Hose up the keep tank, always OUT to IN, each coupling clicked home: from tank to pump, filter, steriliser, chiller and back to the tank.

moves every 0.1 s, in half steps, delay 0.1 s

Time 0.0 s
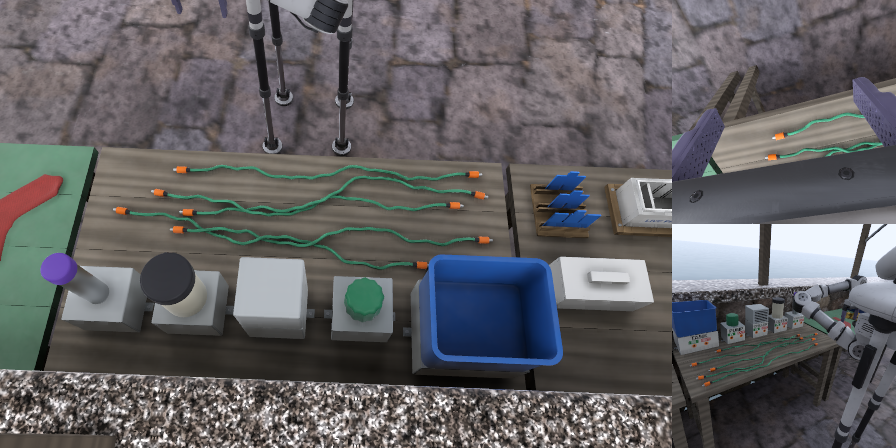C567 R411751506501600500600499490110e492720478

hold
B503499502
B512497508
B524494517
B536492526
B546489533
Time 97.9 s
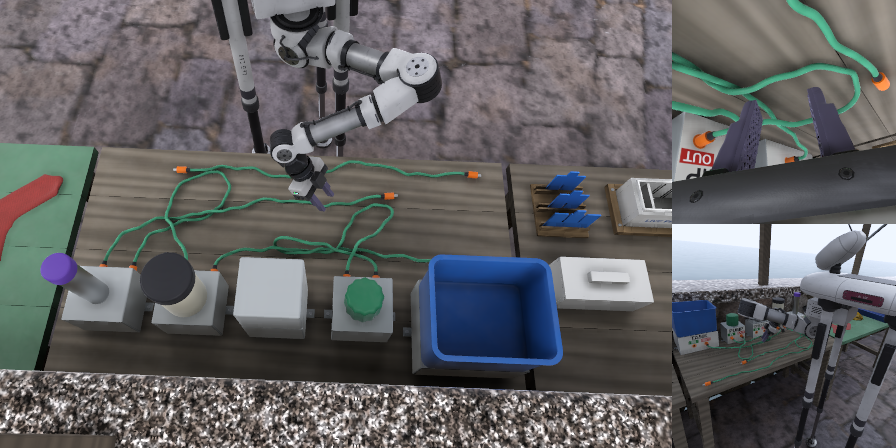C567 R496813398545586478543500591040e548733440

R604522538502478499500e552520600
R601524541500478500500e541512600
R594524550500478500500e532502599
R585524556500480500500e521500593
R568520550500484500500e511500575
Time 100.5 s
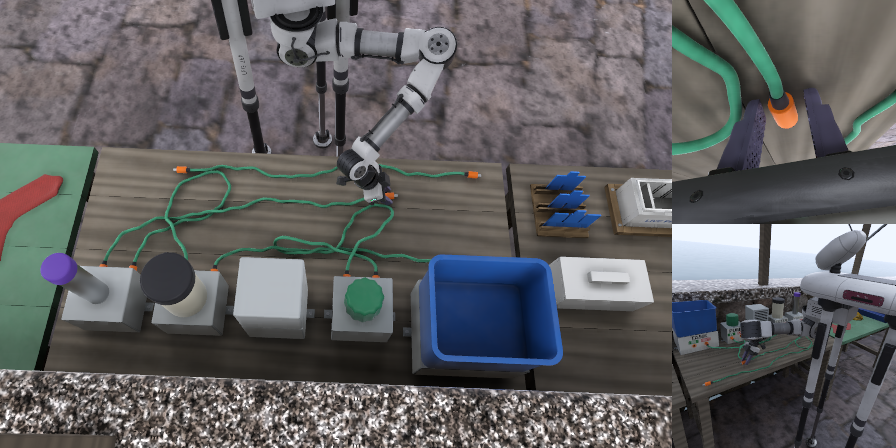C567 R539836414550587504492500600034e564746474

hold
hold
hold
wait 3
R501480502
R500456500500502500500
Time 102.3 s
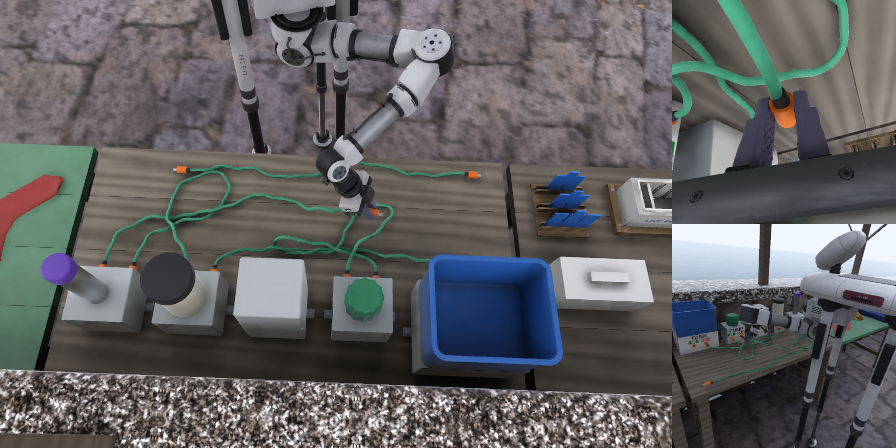C567 R524812387547587484532500595018e557733458

R448484448498538501500
R449488454498540501500e484494472
R449494460500540500500e489492479
R449496465500538500500e489498479
R449502469500538500500e492506481
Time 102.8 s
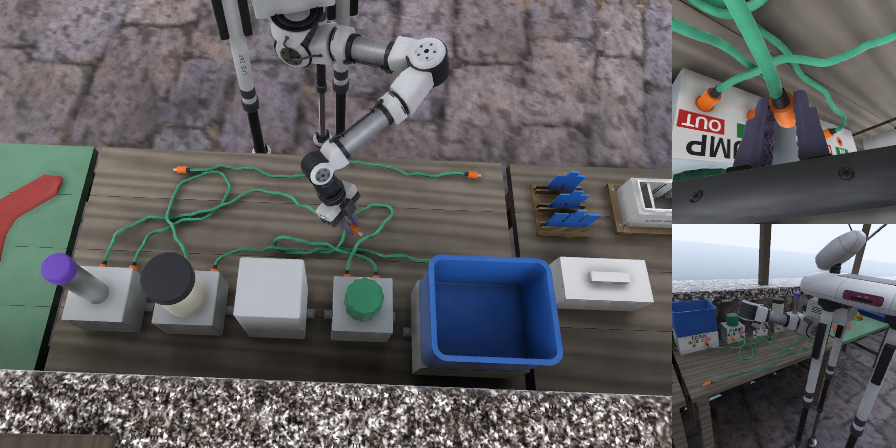C567 R510808374539587468564500577018e554732450

R448506474500538500500e492506481
R449510480500538500500e497508486
R448514483501538502500e497510486
R447520487501538502500e497512488
R448522489500540500500
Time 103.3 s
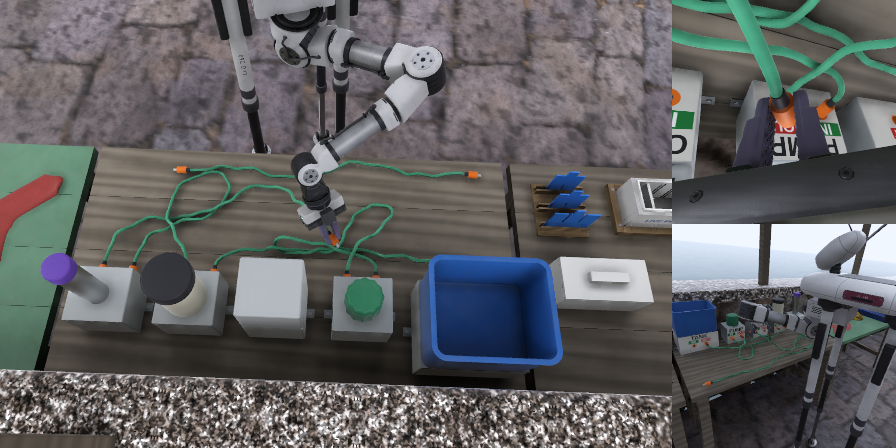C567 R496810368525587457586500551018e552734445

R448526493500540500500
R448532493500538500500
R449538497500538500500e496520484
R449542497500538500500e495522483
R455542490500534500500e492522480
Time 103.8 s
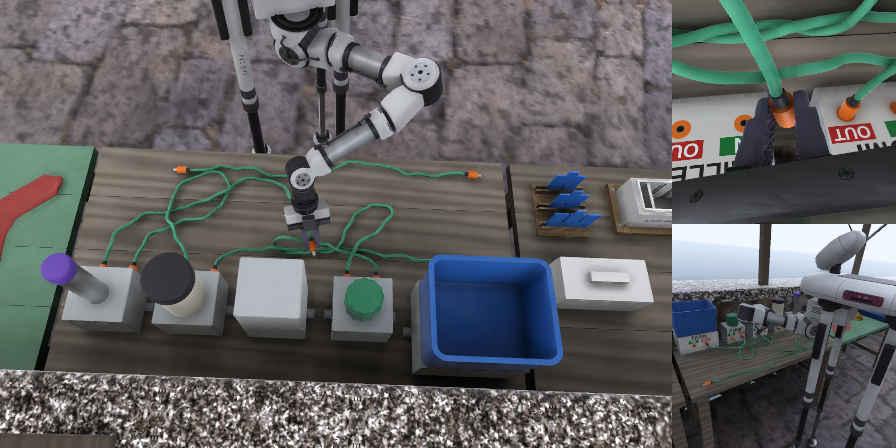C567 R483818366509587451599500517018e551739441

R463540483501526502500
R476534473501516502500
R489524468
R495512478
hold
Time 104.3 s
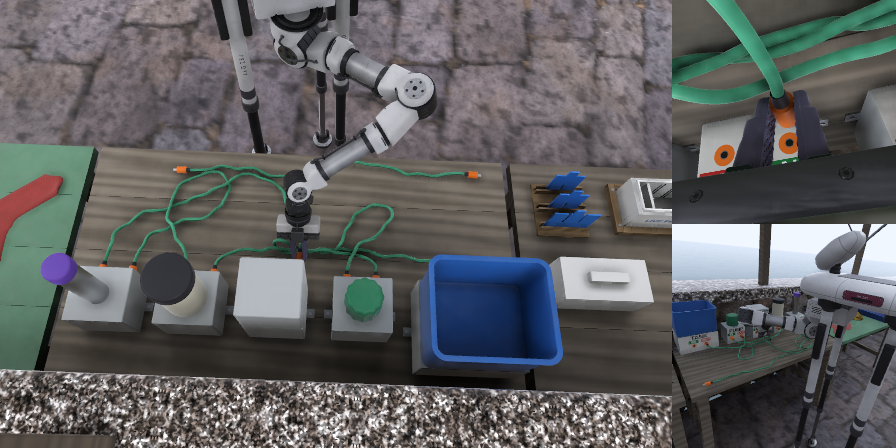C567 R474827360498587450600500497017e548745435

R502500499
hold
hold
hold
R491496484
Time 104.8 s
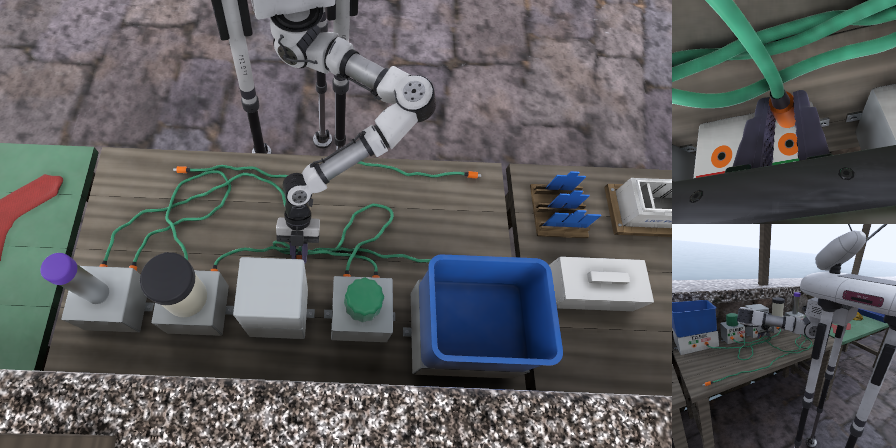C567 R474828359498587450600500497017e548745434

R485492469498500501500
R487492462e479496474
R493496466
R496498476
R500500483
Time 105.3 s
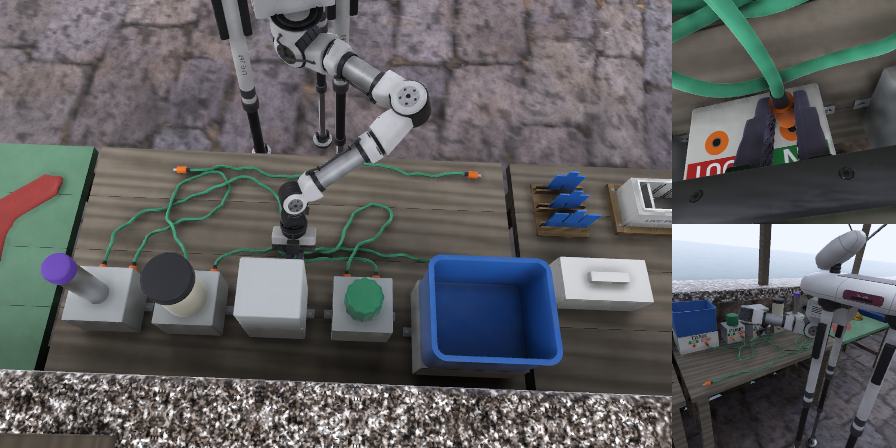C567 R472826352498586450600500497017e544745430

R499498487
R499500492
R501500491
R501500491
R499500487
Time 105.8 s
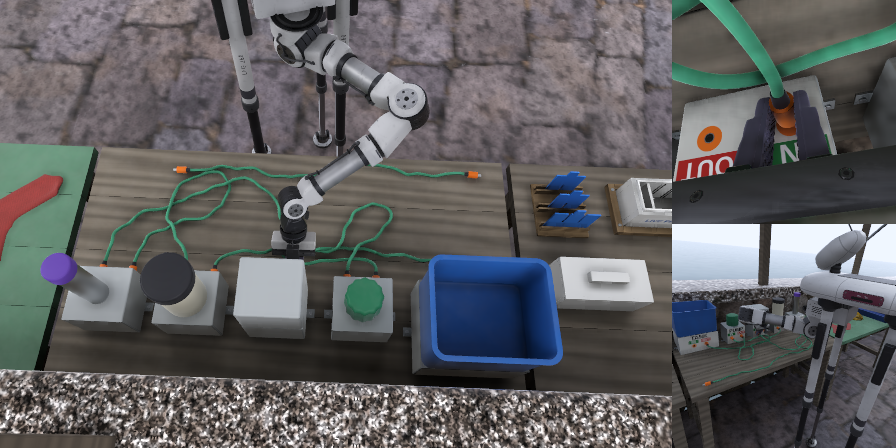C567 R472826349498586450600500497018e543746429

R500500483
R500500478
R499500472
R499500470496500500500
R499500466
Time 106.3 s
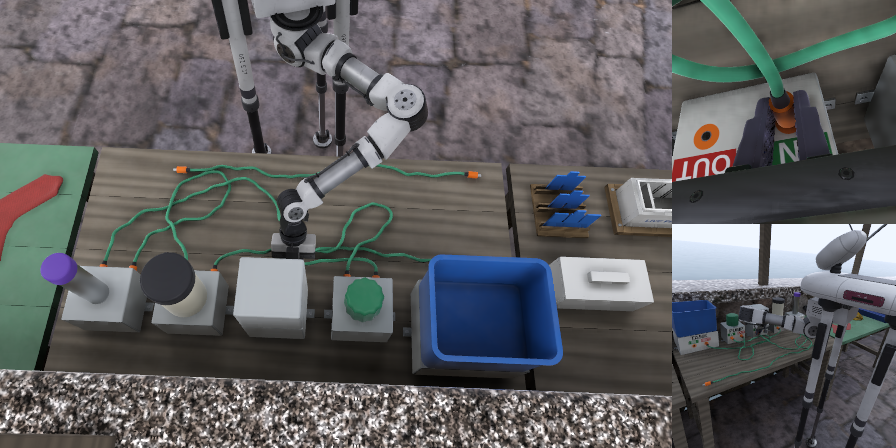C567 R472826348499588452600500497018e542746427

R499500466
hold
hold
hold
R499500481
R500500489e501498502
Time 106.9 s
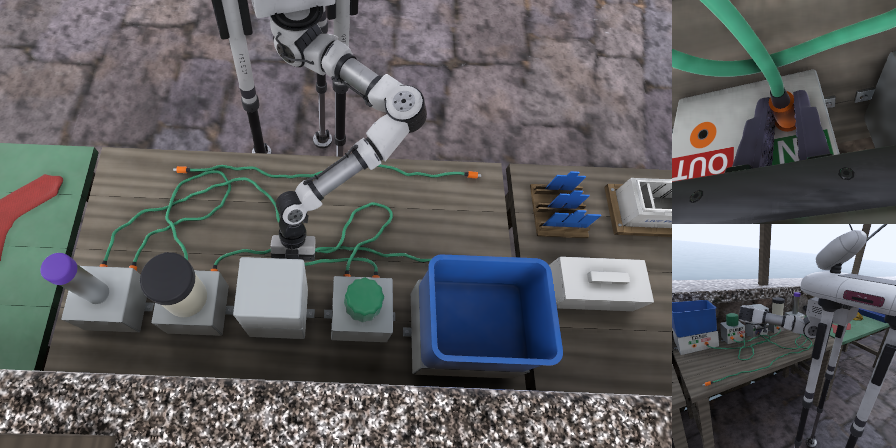C567 R472826347499588452600500498018e541746426

R499500498
R499500503
R500500504
hold
hold
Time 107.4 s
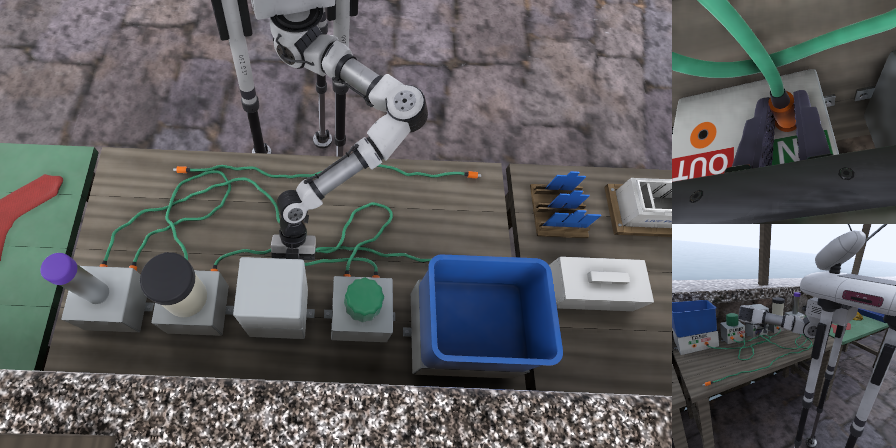C567 R472826347499586450600500497018e542746427

R500500500500500500500
hold
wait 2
R501500502500500500516
hold
hold
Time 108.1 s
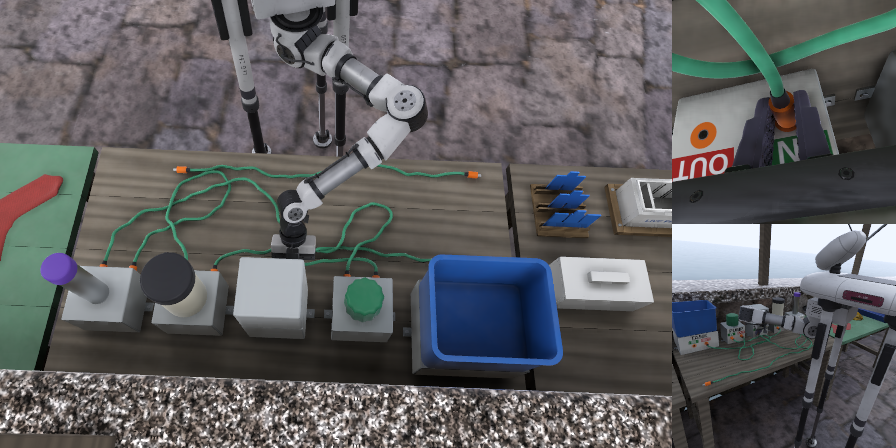C567 R472826347499586449600500497018e542746427

hold
hold
hold
R500492504
R499476520
R495460535500502500500
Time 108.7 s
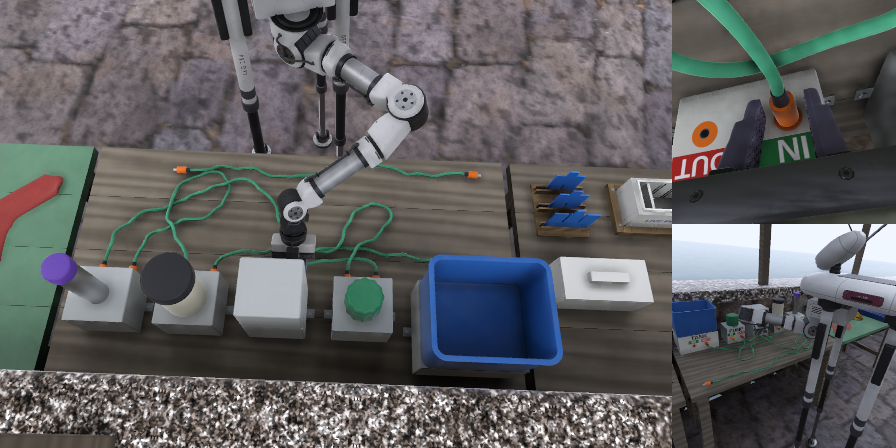C567 R472825348499586449600500497034e542746428

R486454545500508500500
R468454550500516500500e508460520
R447458556500526500500e501462513
R428464562502534499500e498470505
R422472564502538499500e493480499
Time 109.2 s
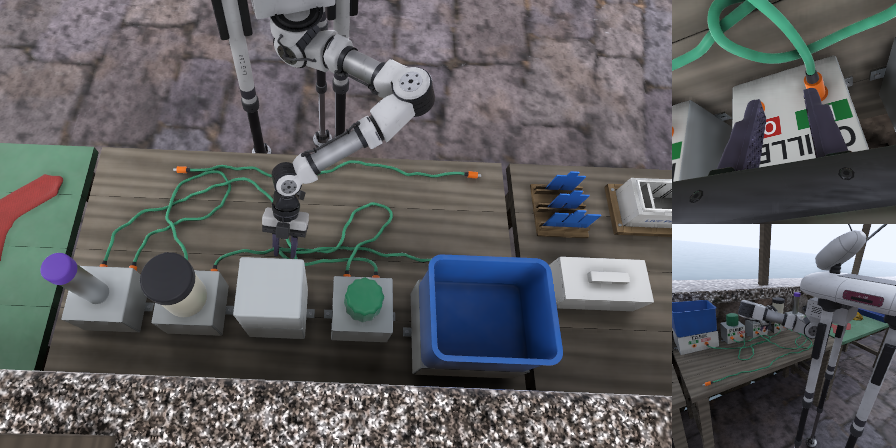C567 R464813361491586450598500483034e545737433

R422478564500540500500e492482497
R422480564501540502500e488488492
R422484564503538501500e486488486
R422488564500538500500e479490480
R422494564500538500500e478492477
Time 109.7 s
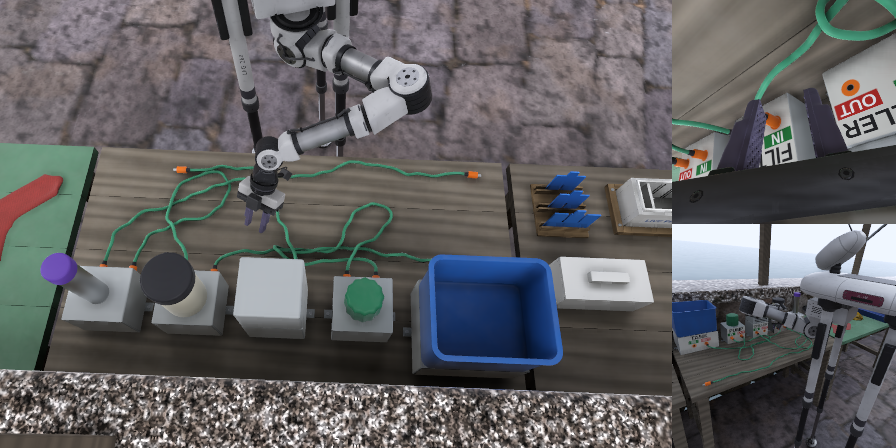C567 R444808378475586457586500449034e542733431

R423498566500538500500
R423500566502538499500
R423504566503540501500
R423508566501540502500e458506461
R424512568500538500500e454504456
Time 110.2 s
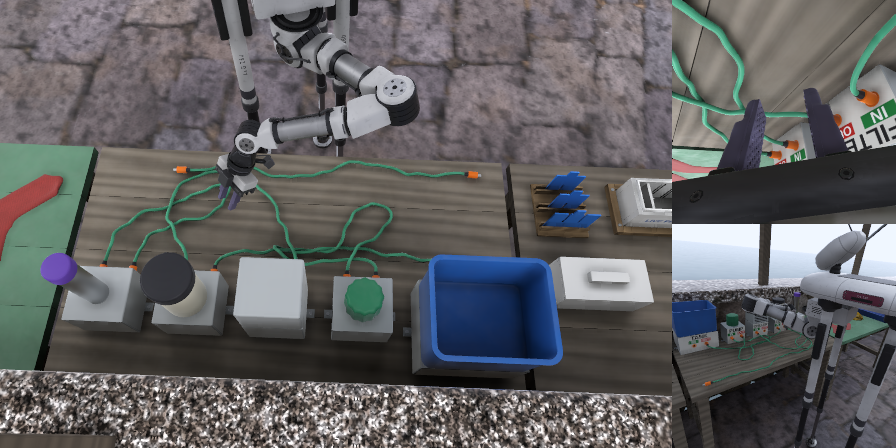C567 R423808396461587469563500422034e535733423

R424514568500538500500e444508454
R427520569500538500500e444516454
R430524572500538500500e438520454
R430528576500538500500e429524453
R433532579500538500500e428526456
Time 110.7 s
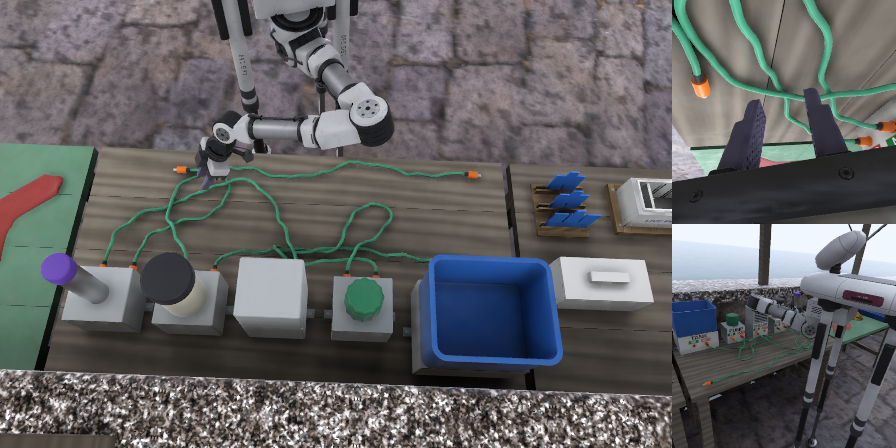C567 R404813415453587483533500405034e520736411

R436536582502538499500e421530459
R445536577502536499500e427530465
R458530560500528500500e440526475
R472520542500518500500e461518484
R487510521e477508492
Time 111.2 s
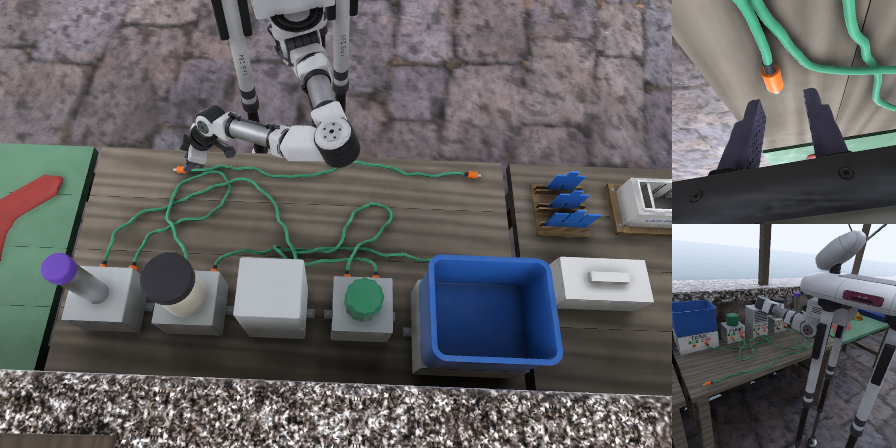C567 R390821434450587498503500400034e501743401

R496502506501502502500
hold
hold
R495516498500502500500
R490532497
